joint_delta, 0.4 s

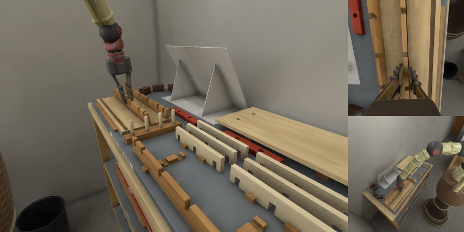R joints -57 44 34 68 -9 30 137, 418 558 73, 10 2 -99, -95 -29 -11, 11. Torso joints 411. Base. Camera 432 -278 321, 21 90 -38, 97 -24 -3

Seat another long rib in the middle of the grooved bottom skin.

R496500501501496501507489
